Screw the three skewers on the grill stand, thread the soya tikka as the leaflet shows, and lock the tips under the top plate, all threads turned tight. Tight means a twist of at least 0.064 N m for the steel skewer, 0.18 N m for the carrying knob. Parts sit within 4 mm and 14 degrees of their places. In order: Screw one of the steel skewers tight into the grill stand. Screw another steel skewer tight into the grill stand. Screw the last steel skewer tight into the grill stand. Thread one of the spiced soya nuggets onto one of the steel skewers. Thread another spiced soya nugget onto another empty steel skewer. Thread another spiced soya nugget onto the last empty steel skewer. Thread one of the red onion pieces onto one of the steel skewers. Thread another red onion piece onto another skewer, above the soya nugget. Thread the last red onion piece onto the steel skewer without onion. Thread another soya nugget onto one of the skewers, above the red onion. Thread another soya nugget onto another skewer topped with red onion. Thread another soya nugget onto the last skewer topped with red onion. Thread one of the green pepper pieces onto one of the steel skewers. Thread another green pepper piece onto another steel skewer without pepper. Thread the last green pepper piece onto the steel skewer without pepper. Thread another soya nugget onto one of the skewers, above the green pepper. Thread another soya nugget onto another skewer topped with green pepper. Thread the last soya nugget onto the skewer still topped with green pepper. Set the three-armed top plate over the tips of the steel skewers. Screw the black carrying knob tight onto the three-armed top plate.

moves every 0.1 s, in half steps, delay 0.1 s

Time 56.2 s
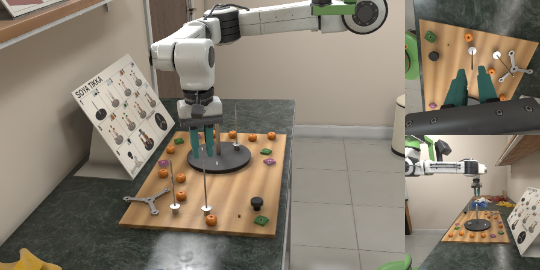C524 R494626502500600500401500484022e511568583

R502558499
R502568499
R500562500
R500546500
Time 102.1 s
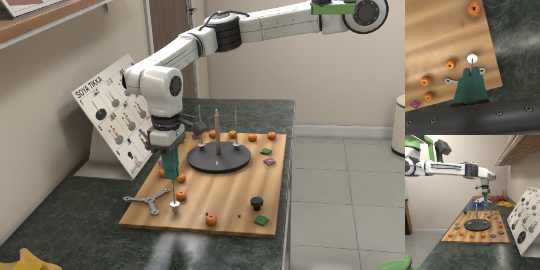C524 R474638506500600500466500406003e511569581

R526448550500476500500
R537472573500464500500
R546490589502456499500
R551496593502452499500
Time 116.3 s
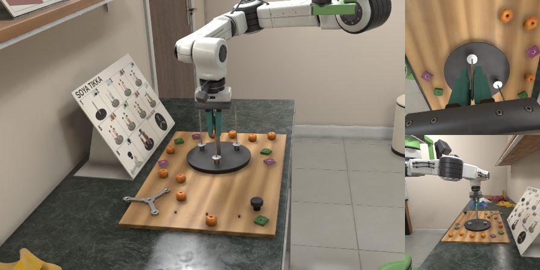C524 R502639561500600501400500494013e535572636

R500498500500388500500
R500500500500388500500
R500500500500388500500
R500498500500390500488e502494504
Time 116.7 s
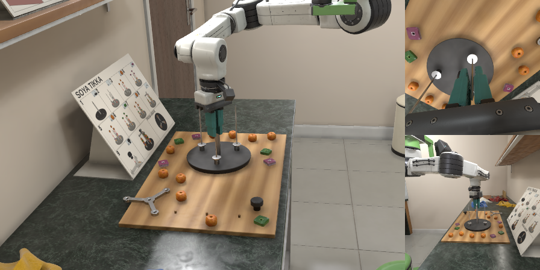C524 R502639561500600500436500424013e534568635

R502498499500408500500
R502500499500434500500
R500500500500466500500
R500500500500488500500
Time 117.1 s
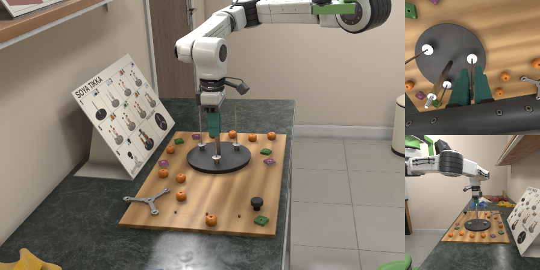C524 R502638561499600500480500402013e534567636

hold
hold
hold
hold
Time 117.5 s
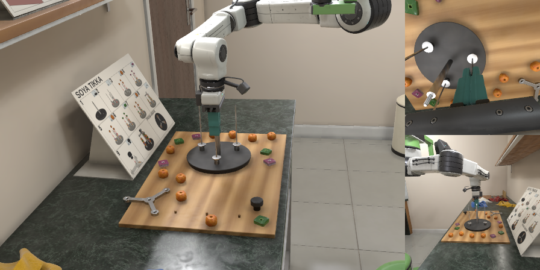C524 R502639561499600500481500402004e534567636

hold
R500500500500528500500
R500500500500558500500
R500500500500584500500
R500500500500602500500
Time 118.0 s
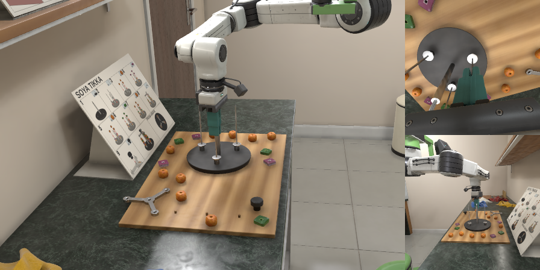C524 R502639561500600500455500411004e534568636

R500500500500610500500
R500500500500612500500
R500500500500614500500e505524502
R499500498500614500500
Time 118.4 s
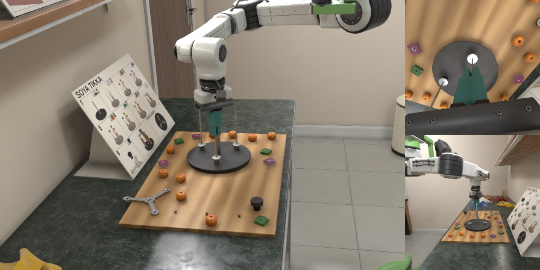C524 R502639561500600501402500480004e535571636

R499500498498612501500
R499500498498612501500
R499500498500614500500
R499500498500614500500
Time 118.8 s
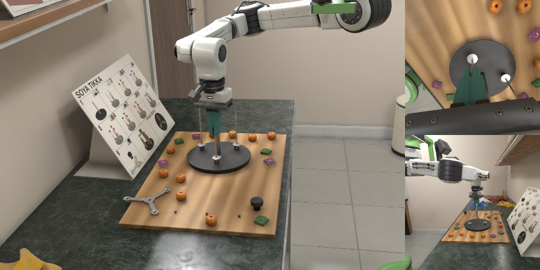C524 R502639561500600501419500558004e535575636

R499500498500612500500
R499500498500612500500e504526500
R500500500500612500500
R498500501500614500500
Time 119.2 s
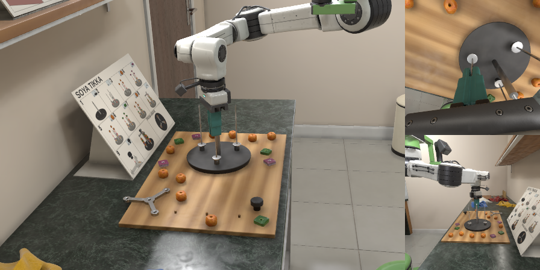C524 R502639561501600500487500599003e536580635

R498500501500614500500
R497500499501614502500e507530497
R499500498501612502500
R498500501500612500500
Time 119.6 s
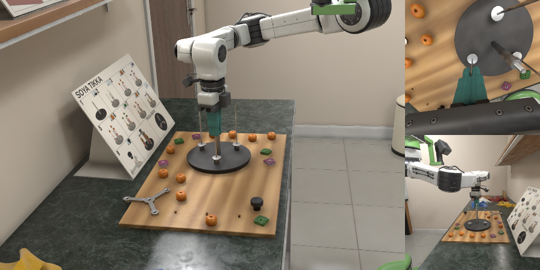C524 R502639561500600500556500583004e537583635

R498500501500612500500
R500500500500614500500
R500500500500614500500
R500500500500610500500
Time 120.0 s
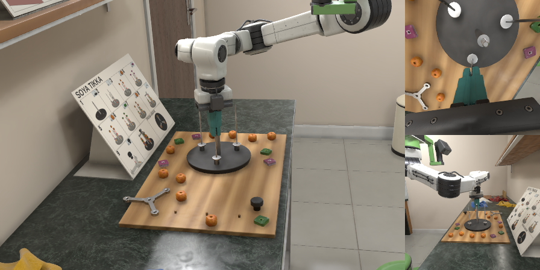C524 R502639561500600500600500505003e539591634

R500500500500590500500e507532492
R500500500500564500510
R500500500500536500500
hold
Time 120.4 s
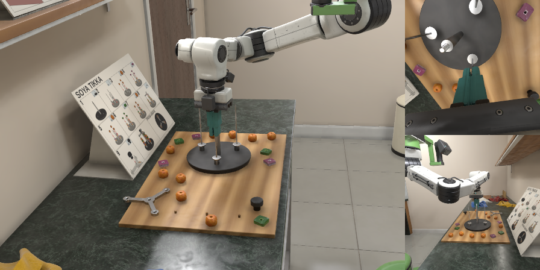C524 R502639561500600500590500457003e540596632

hold
hold
hold
R500500500500494500500
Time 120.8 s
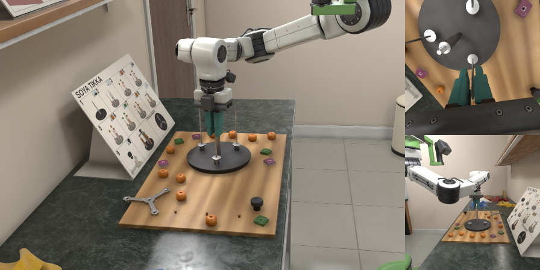C524 R502639561500600500590500456013e540596632

R500500500500472500500
R500498500500446500500
R500498500500418500500
R500500500500398500500
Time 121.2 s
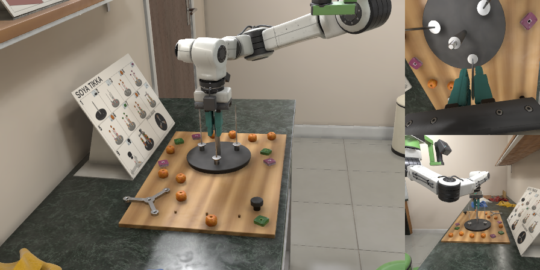C524 R502639561500600500600500491013e539592633

R502500499500388500500
R502498499500388500500
R500498500500388500500e496476506
R500500500500386500500
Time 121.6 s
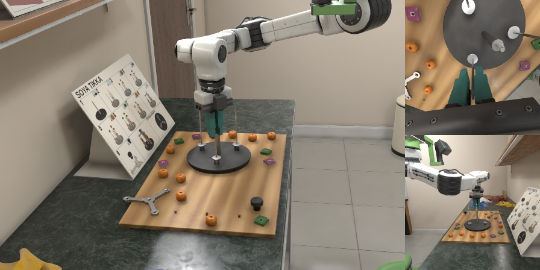C524 R502639561500600500575500566013e537586635

R500500500499386498500
R501498502500388500500
R500498500498388501500
R500500500500388500500e497484504
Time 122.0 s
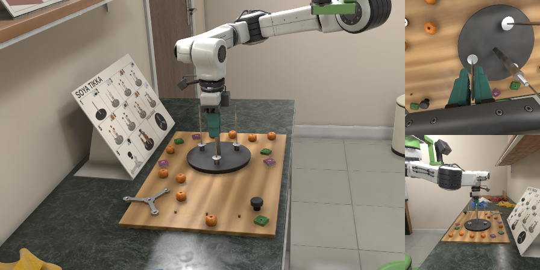C524 R502639561500600500502500600013e536580636

R500500500500388500500
R500498500500386500500
R500498500500386500500
R502500499500388500500
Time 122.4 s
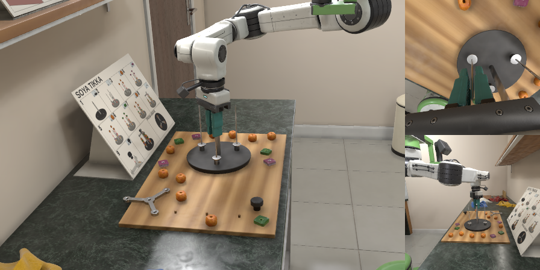C524 R502639561500600501428500569013e535575636

R502500499500388500500
R500500500500386500500e498488501
R500498500499386498500
R500498500499388498500
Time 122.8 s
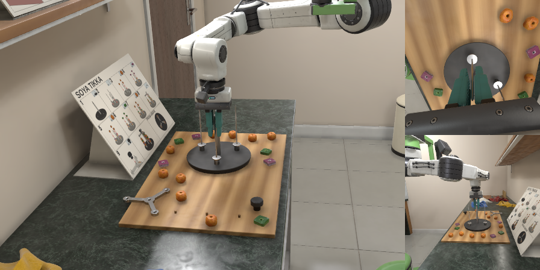C524 R502639561500600500400500494013e535572636

R500498500500388500500
R500500500500388500500
R502500499500388500500
R500500500500390500487
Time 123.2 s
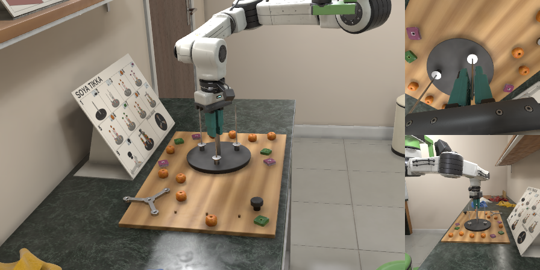C524 R502639561500600500436500423013e534568635

R500500500500410500500e500498500
R500498500500434500500
R500498500500464500500
hold
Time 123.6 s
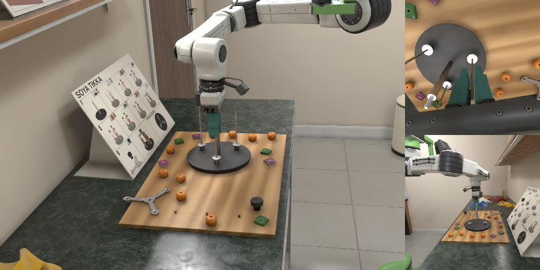C524 R502639561500600500481500402007e534567635

hold
hold
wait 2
R500500500500528500500
R500500500500558500500
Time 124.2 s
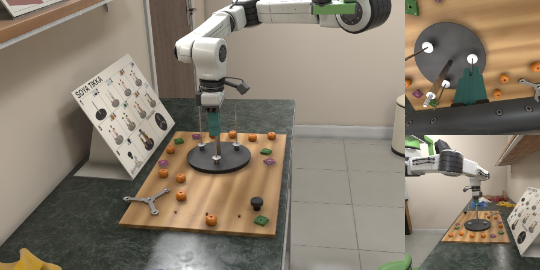C524 R502639561500600500479500402003e534567636

R500500500500584500500
R500500500500602500500
R500500500500610500500
R500500500500612500500e502518499
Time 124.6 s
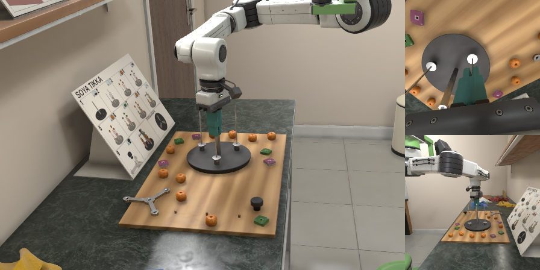C524 R502639561500600500424500434003e534569636

R500500500500614500500
R500500500500614500500
R500500500500612500500e504522500
R499500498500612500500
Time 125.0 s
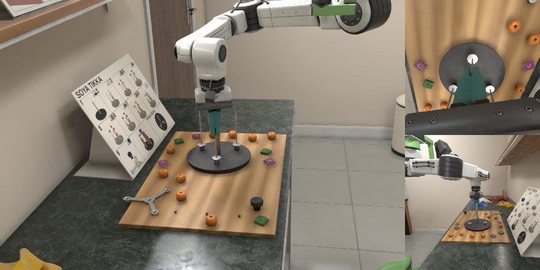C524 R502639561500600500401500511003e535573636

R499500498500614500500
R499500498500614500500
R500500500500612500500
R500500500500612500500e506526499
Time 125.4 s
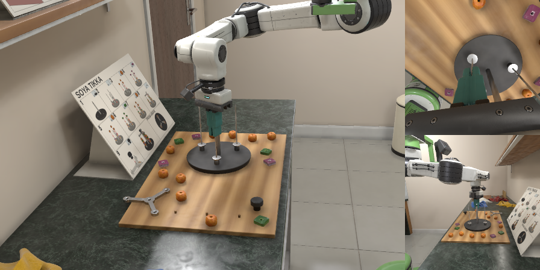C524 R502639561500600500440500580003e536577636

R500500500500612500500
R500500500500614500500
R500500500500614500500
R500500500500612500500
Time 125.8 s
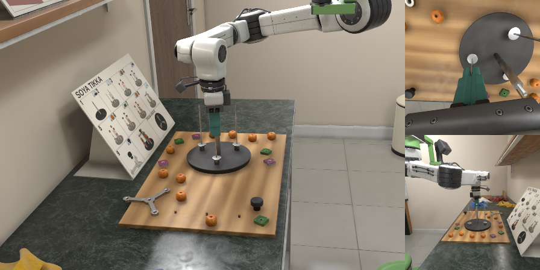C524 R502639561500600500518500598003e537582635

R500500500500612500500e506530495
R500500500500612500500
R500500500500614500500
R500500500500614500500
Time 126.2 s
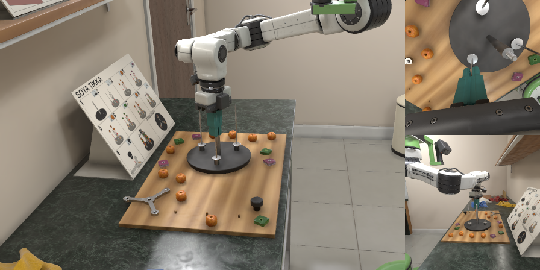C524 R502639561500600500584500554003e538588634

R500500500500612500500
R500500500500608500500e509538491
R500500500500590500500
R500500500500566500510
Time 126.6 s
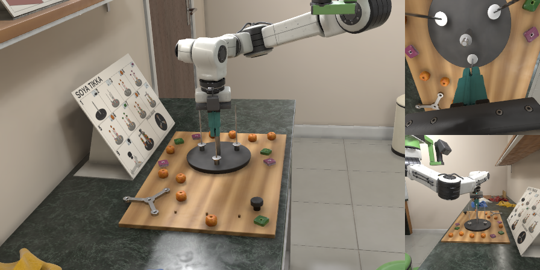C524 R502639561500600500598500478003e540594633

R500500500498536501509
hold
R500500500500502500500
hold
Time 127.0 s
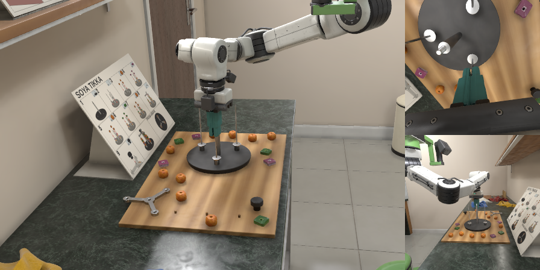C524 R502639561500600500590500456005e540596632

hold
R500500500498494501500
R500500500500472500500
R500500500500444500500
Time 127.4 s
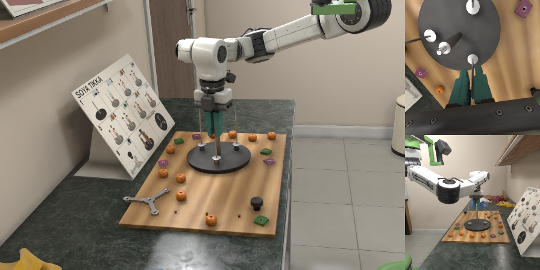C524 R502639561500600500591500460012e540595633

R502498499500416500500
R500498500500398500500
R500500500500390500500
R500500500500388500500
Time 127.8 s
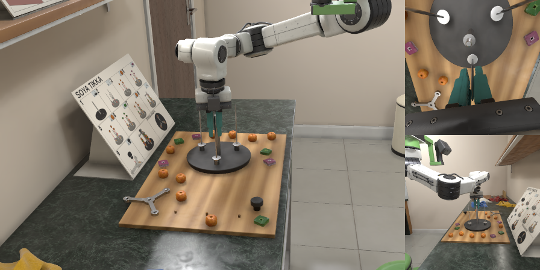C524 R502639561500600500598500522012e538589634

R500498500500388500500e494474505
R502498499500388500500
R502500499500388500500
R500500500500386500500
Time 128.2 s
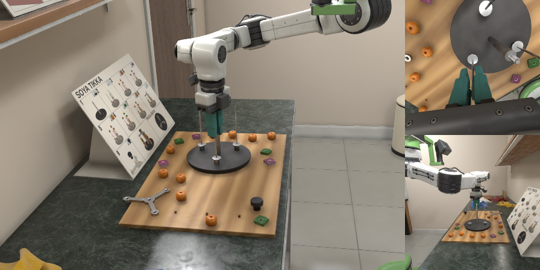C524 R502639561500600500551500586012e537583635

R500500500500386500500
R500498500499388498500e496482502
R500498500500388500500
R500500500500388500500
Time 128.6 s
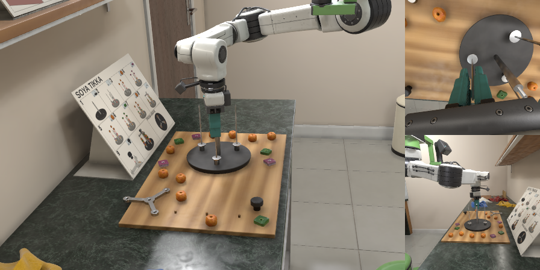C524 R502639561500600500472500596012e536578635

R502500499500386500500
R500498500500386500500
R500498500500388500500e498488501
R500500500500388500500
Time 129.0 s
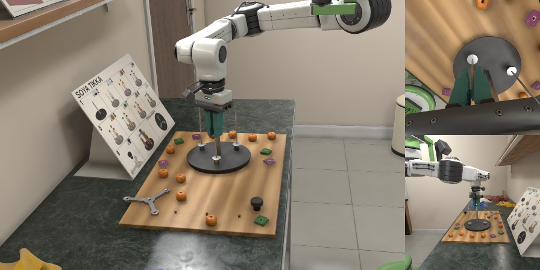C524 R502639561500600501410499544012e535573636

R500500500499388498500
R500498500499386498500
R500498500500386500500
R500500500500388500500
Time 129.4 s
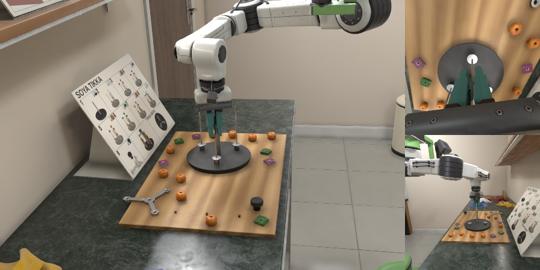C524 R502639561500600500407500464012e534570636

R502500499500388500500
R500500500500392500488e500494500
R500498500500410500500
R500500500500434500500
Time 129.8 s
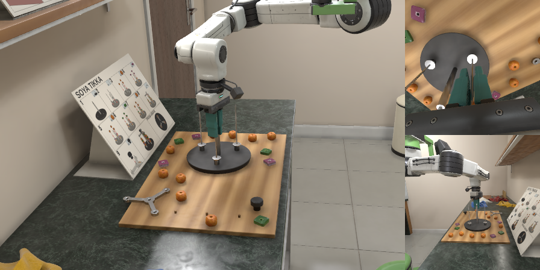C524 R502639561500600500459500409012e534567635

R502500499500464500500
hold
R500498500
R500498500500500500500
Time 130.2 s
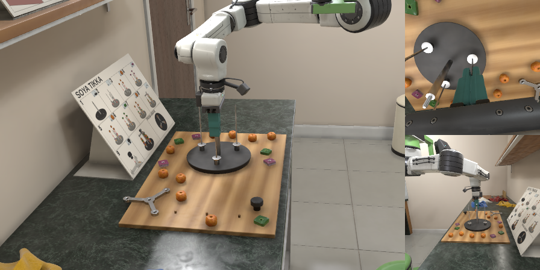C524 R502639561500600500481500402004e534567635

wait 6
R500496500
hold
hold
R500496500500528500500
R500496500500558500500
R500496500500584500500
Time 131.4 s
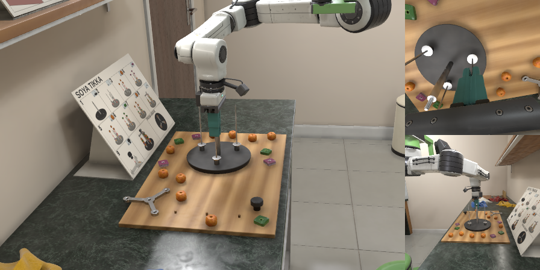C524 R502639561500600500462500408004e534567635

R500496500500602500500
R500496500500610500500
R500496500500612500500e503518501
R500496500500614500500
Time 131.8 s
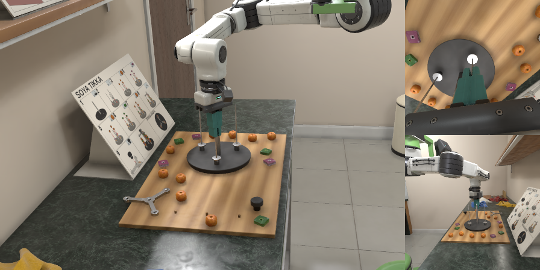C524 R502639561500600500413500451004e534569635

R499496498500614500500
R499496498500612500500
R499496498500612500500e505522502
R500496500500614500500
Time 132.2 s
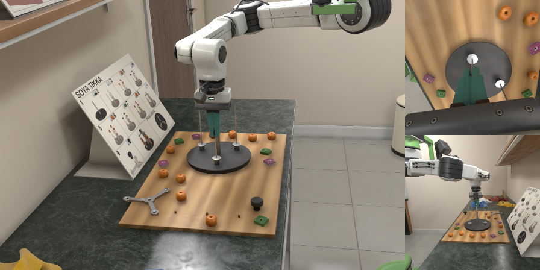C524 R502639561500600501408500540004e535574636

R499496498500614500500
R499496498500612500500
R499498498500612500500
R497498499500612500500
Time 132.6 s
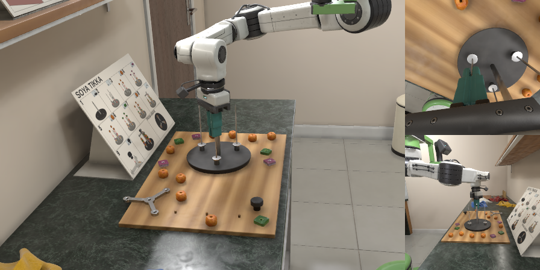C524 R502639561501600500467500594004e536578635

R498498501501614502500e506526499
R498498501501614502500
R498498501500614500500
R499498498500612500500
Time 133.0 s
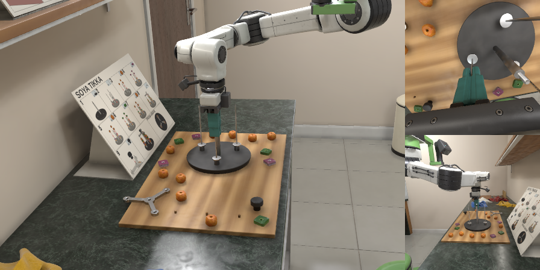C524 R502639561501600500547500588004e537583635

R500498500500612500500
R498498501500612500500
R498498501500614500500e506530493
R500498500500614500500
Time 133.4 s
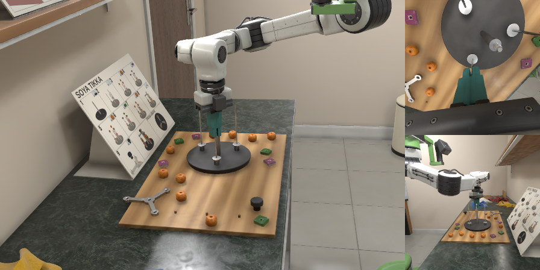C524 R502639561500600500597500526004e538589634

R500498500500610500500
R500498500500590500500
R500498500500566500510e506528490
R500498500500536500509
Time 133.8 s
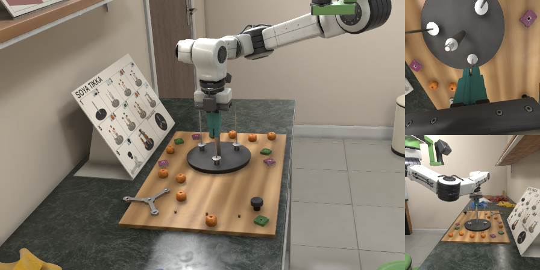C524 R502639561500600500592500461003e540595633

hold
hold
R500500500500498500525
R500500500500488500500
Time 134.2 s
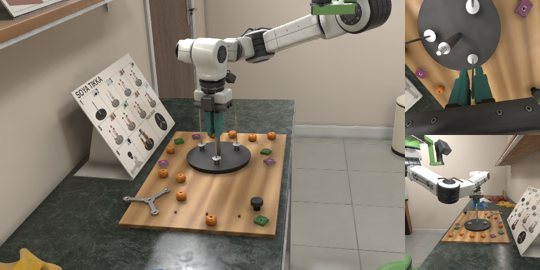C524 R502639561500600500590500456013e540596632

R500498500500476500500
R502498499500452500500
R502500499500430500500
R500500500504412500500
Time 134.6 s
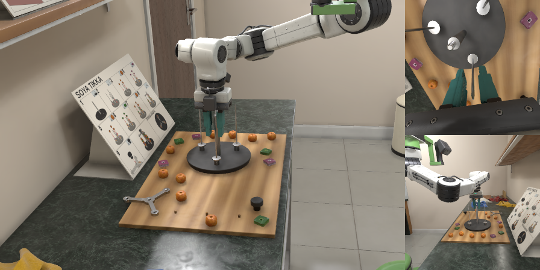C524 R502639561500600500599500488033e539592633

R500500500512402501500
R502502499523404507500
R502504499531412514500
R502504499535424523500
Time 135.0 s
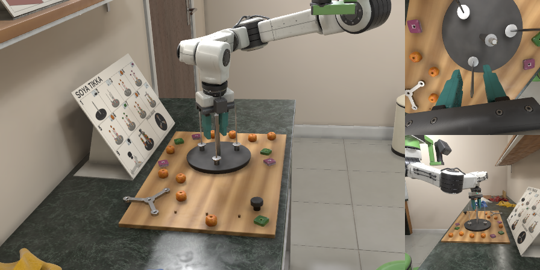C524 R502640561491599513585500553038e533582631

R502506499532436527500
R502522499524452522500
R502542499513470514500
R500564500506486508500
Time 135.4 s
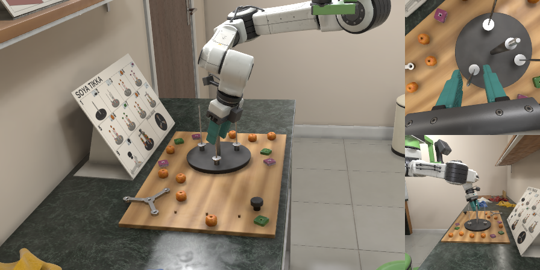C524 R502645561469592523560500580038e530577628

R500578500
R500568500
R502546499499500498462
R502522499
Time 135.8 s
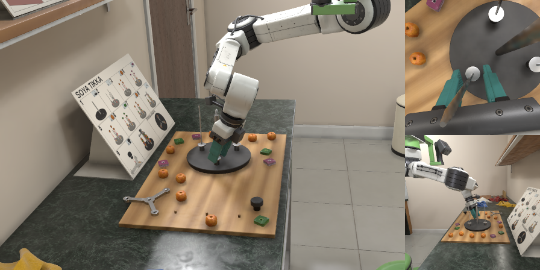C524 R502658560468592523558500581038e531584627

R500508500
hold
hold
hold
